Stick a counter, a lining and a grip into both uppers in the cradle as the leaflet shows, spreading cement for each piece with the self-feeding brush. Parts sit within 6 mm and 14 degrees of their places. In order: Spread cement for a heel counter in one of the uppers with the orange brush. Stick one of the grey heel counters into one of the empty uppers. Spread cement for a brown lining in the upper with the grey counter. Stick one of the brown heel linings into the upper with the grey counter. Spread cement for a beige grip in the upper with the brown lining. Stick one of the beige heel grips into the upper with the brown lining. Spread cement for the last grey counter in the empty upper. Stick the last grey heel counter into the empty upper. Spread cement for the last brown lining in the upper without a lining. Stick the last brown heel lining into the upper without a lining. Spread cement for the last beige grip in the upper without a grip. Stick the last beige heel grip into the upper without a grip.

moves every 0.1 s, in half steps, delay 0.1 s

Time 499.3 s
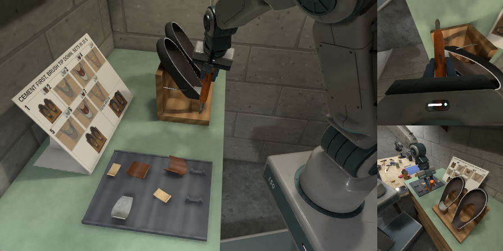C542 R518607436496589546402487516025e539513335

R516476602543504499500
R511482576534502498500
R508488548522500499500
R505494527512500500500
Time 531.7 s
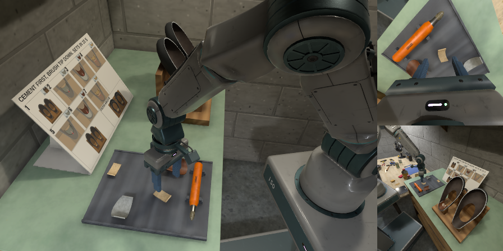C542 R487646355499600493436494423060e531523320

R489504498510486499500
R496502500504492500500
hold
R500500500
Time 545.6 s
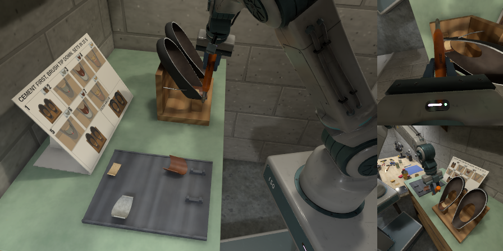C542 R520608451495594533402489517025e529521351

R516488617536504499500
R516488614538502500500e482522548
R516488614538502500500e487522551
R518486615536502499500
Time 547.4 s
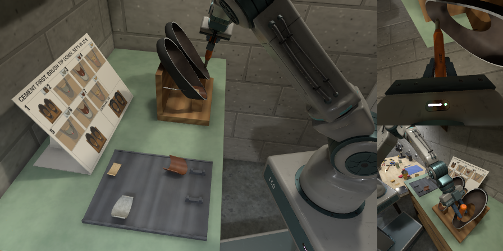C542 R524606497498570571402483514025e524531375

R486526519
R493518512
R506508506
R517502499
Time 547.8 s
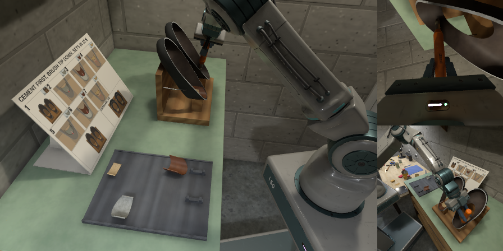C542 R520613502498570572402483513025e523536380

R524500496
R523500498
R523500498
R522500495
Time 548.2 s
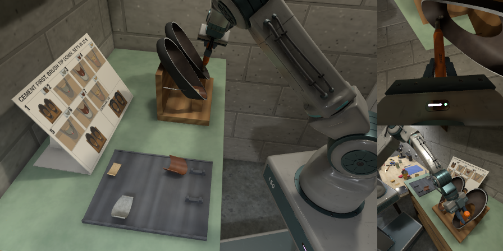C542 R524613502497570572402483513025e526533382

R517504492
R510510485
R504510482
R502508482
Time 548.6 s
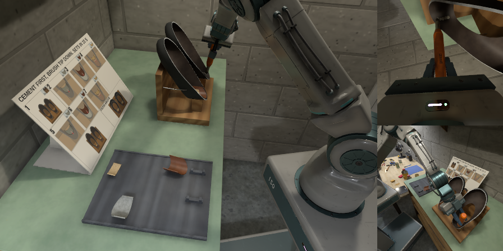C542 R527614499497570572402483513025e531529382

R492504490
R479502499
R472500504
R472500504
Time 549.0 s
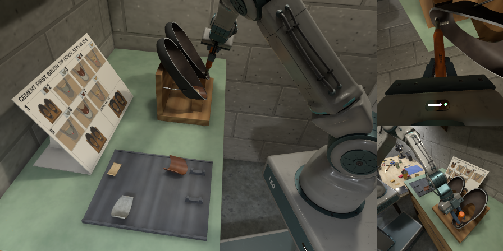C542 R525615498497570571402483513025e528531380

R473500505e467528489
R475500503e470526488
R482500496
R492500486
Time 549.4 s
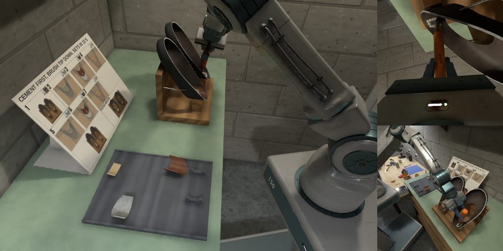C542 R520615498497570571402483513025e523535378

R499500478
R501498479
R509498486
R521500492
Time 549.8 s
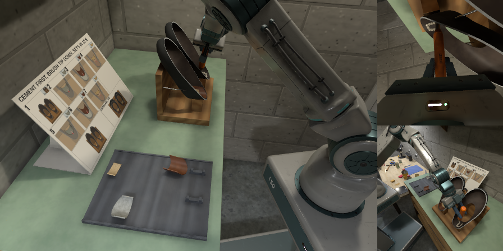C542 R519615495497569572402483513025e523533375

R528502496
R528502496
R528502496
R528502494
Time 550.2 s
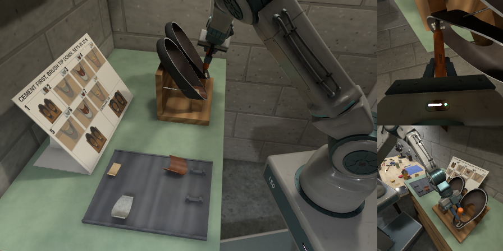C542 R524615494497569572402482513025e530527378

R514498490
R498494485
R488492481
R489490484
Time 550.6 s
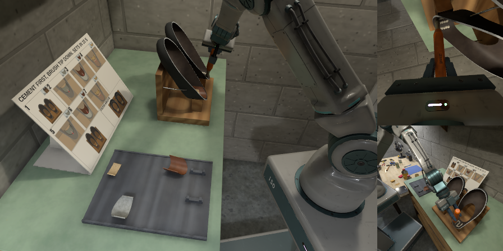C542 R527614492497570572402483513025e531525377

R486494491
R479498499
R476500501
R476500501
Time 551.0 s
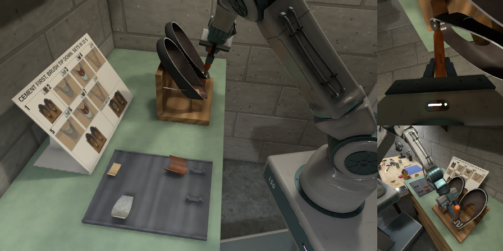C542 R524613490498569572402483513025e527527373

R476500501
R477500502
R487500501
R497496501
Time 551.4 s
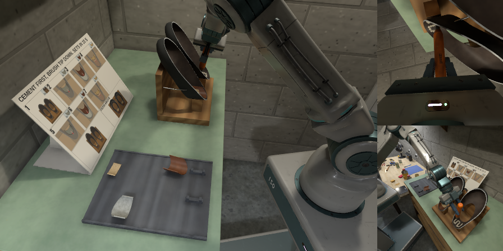C542 R519613491498570572402483513025e522532371

R506488506
R513480513
R511484512
hold
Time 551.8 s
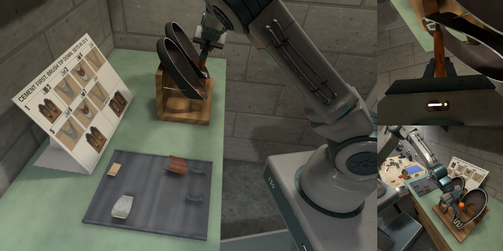C542 R520610493497570571402483513025e523531372

hold
hold
R529468488
R554442470497500501500
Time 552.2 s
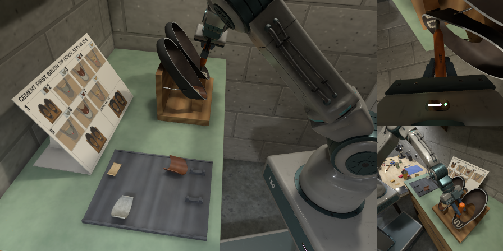C542 R520610493497570571402483513025e523531372

R542454437485500502500e521462452
R510490409471498501500
R483512392463498498500
R481516387463498498500
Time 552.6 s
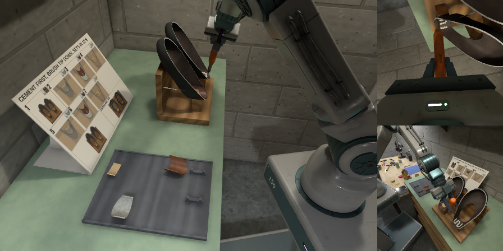C542 R527602481496577564402483514025e528523363

R479516383462498500500
R477518382462498500500e504492448
R477518382462498500500e506492452
R478518380462498500500e512490458
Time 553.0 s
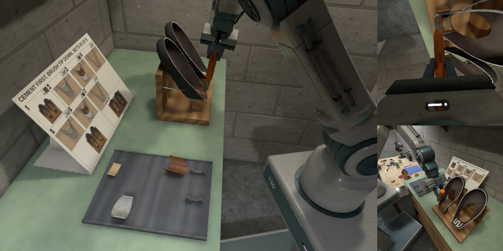C542 R522606453495592538402488516025e529520348

R478520380461498502500e517486466
R478522380460498501500e517486473
R479526383460496501500e514488481
R479532383460496501500
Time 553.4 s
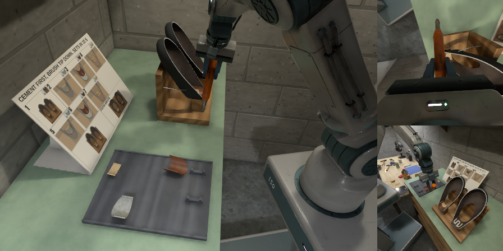C542 R518611428494599511402492517025e533517341

R480540386461498502500
R482546390461498502500
R484550391461498502500e491506506
R486554394461498502500e482514510
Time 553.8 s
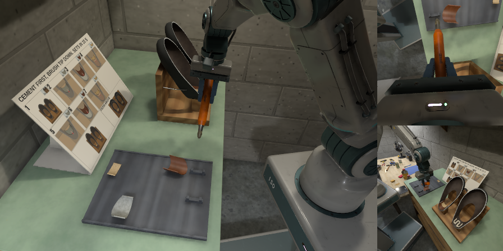C542 R514618407493599487401495516025e534516341

R486562399461496502500e472522518
R487566404462496504500e463530524
R489568405462498504500e456538524
R490568406463498503500
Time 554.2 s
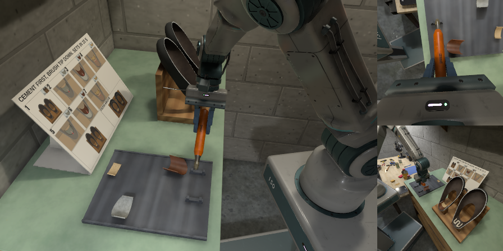C542 R511632383492590457401498514025e526522345

R490572411463498503500
R491574421463498503500
R495572445476500501500
R498568470490500501500e455558515
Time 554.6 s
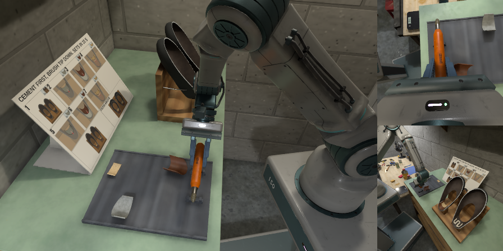C542 R509645367492577437401500513025e518532350

R500552488e467546508
R499536497
R500522500
R502512501
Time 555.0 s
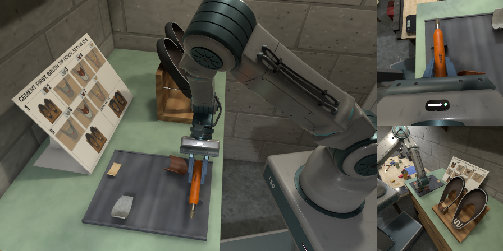C542 R508657363491574434401500513025e510542353

hold
hold
hold
R500502500500500500539
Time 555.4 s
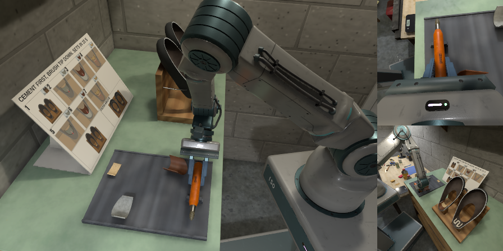C542 R509658363491574433401500513025e510542353

hold
hold
hold
R498492499
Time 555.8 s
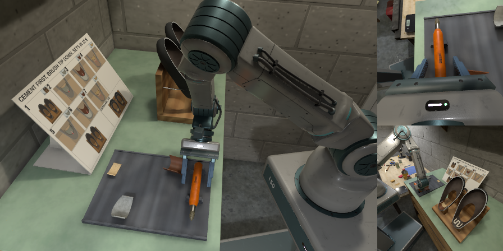C542 R508658363491574433401500513064e510543353

R492456497502498501500
R485424493504494505500
R479434489511474521500
R472464487520452536500e538456462
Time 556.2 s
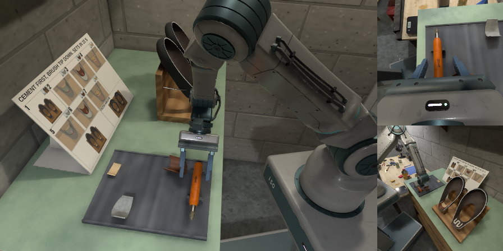C542 R506647361492576436400493505064e517532348

R462484485523440543500e529468461
R457490482523436543500e524474465
R457494482524436541500e522478469
R455494481523434538500e522480469
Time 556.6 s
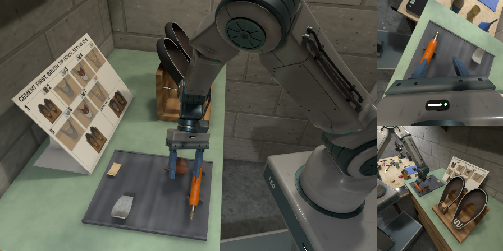C542 R498644359493583445412469463064e522527342

R456494480523432535500e519484470
R455496481523432535500e515488472
R455498481522432533500
R455498481521430530500
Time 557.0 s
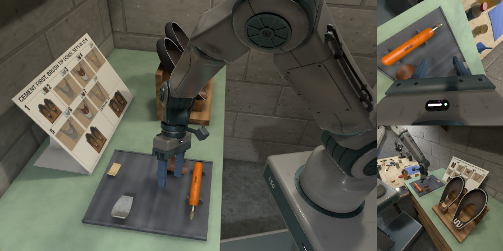C542 R488643354495591458458460418064e526523335

R455500481522428525500
R457500482523428524500
R455502481521426523500
R455504481521426520500e497510475
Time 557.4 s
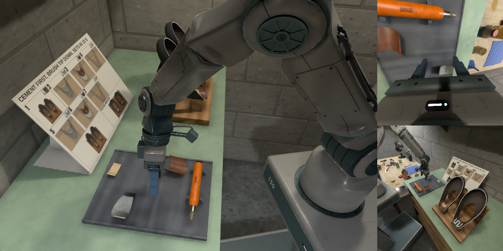C542 R479643350496595470507470405064e527523332

R457506482520426517500e492514471
R458506481519424514500
R455506481519424512500
R454508483520424510500
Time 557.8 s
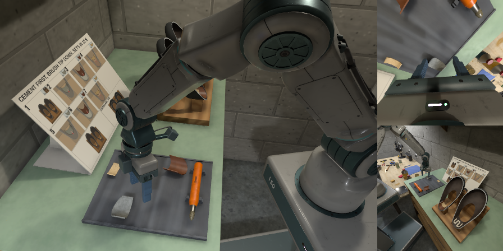C542 R470644346498598483561487421064e526525327

R455508481520424506500
R460506482518426504500e485524474
R466506486513442501500
R478504491509460501500
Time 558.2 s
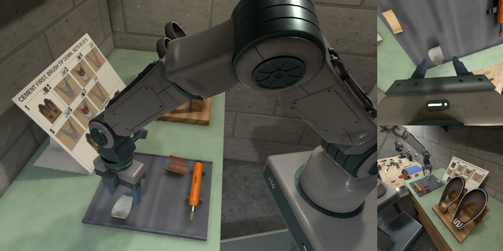C542 R461646343500600496593499464064e523530322

R487502494504476500500
R492500497503488499500
hold
R500502500502498501500
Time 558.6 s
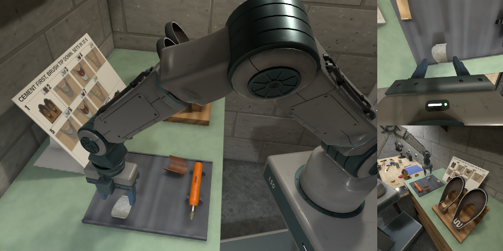C542 R458646342500600500598500479064e521532320

hold
hold
hold
R498528503500498500496
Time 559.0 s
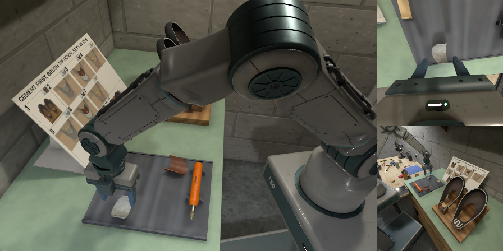C542 R458646342500600500598500480064e522532320

R496554507500494500500
R497558505
R498544503
R501532498
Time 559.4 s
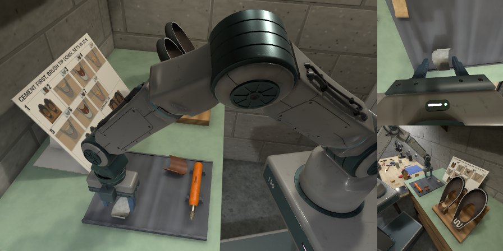C542 R457656343500600500598500483060e517537321

R500526500
R500518500
R500510500
hold
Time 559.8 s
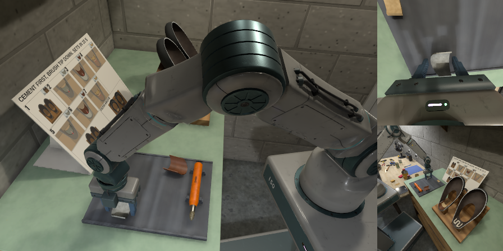C542 R457661342500600500598500483060e515540322

hold
R500502500498500499495
hold
R500500500500500500495
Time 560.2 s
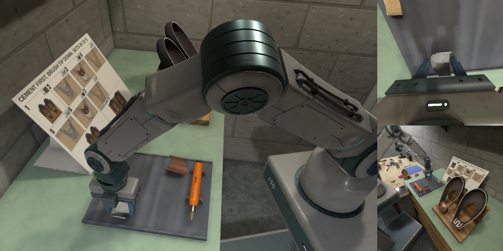C542 R457661342500600500598500483055e515540323

hold
R500500500501500498495
hold
R500502500500500500495
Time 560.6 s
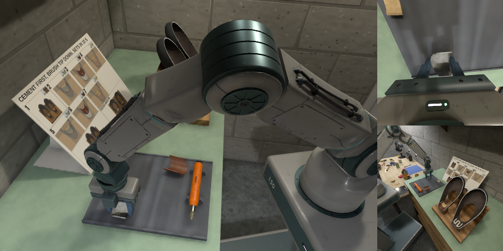C542 R457661342500600500598500483047e515540322

hold
hold
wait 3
R502456504e520476494
R509414513500502500500e541450495
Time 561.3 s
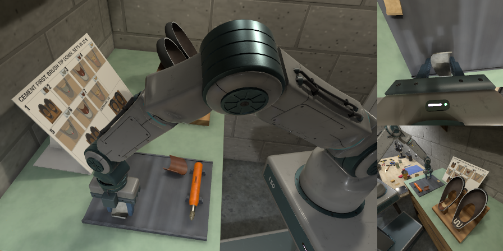C542 R457660342500600500598500483047e516538322

R528408534500522500500
R548434559500542500500
R558456577501554498500
R566466584501556498500
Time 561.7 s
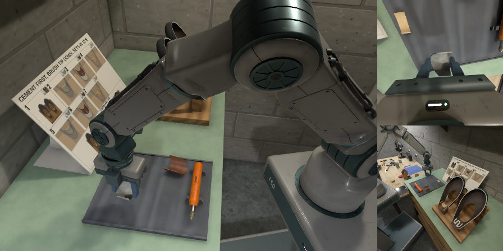C542 R463645349499600500595501468047e523529323

R567472585500556500500
R567474585500556500500e524474522
R567474585501558498500e520478517
R568474583501558498500e519480522
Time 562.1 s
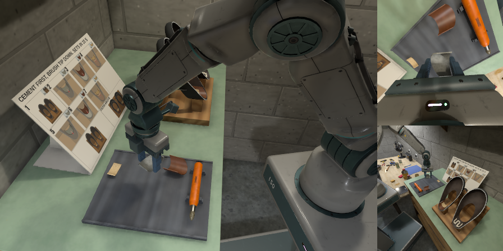C542 R477638367499600500573500432047e530522329

R567472585500556500500e517480525
R567472585500556500500
R566474584501556498500
R566476586501556498500
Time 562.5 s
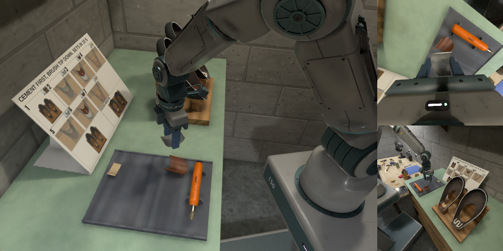C542 R493632388500600500533500406047e534517336

R562478589500556500500
R559480591500558500500
R554482595501558498500e480514535
R550484597501558498500e473522540
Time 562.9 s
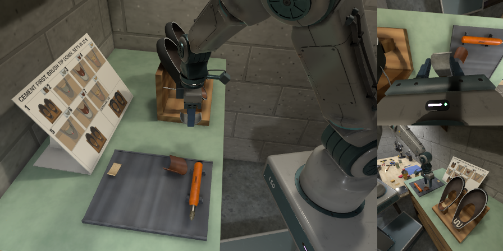C542 R505628404500600499497499400047e534516342

R546488600502558501500e467528548
R541492604502558501500
R534496604500558500500
R530498606500558500500
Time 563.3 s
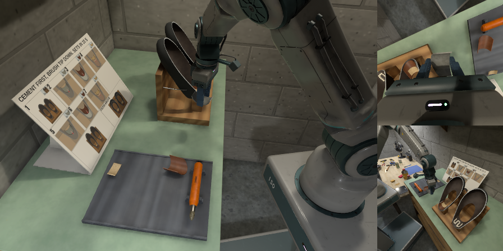C542 R516625428500600500450500413047e526524356

R527500607500556500500
R524502609502556501500e472556579
R522502608503556499500
R520504607501556498500
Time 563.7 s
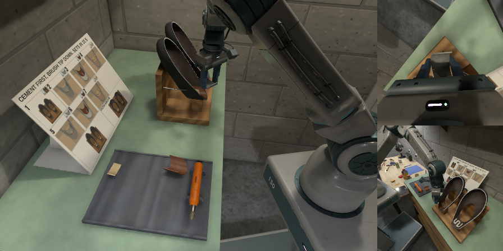C542 R522625452500600500419500442047e520535373

R519504609500556500500
R516508609502558501500e504564592
R506514607502558501500e507572590
R494520603502556501500e516574588
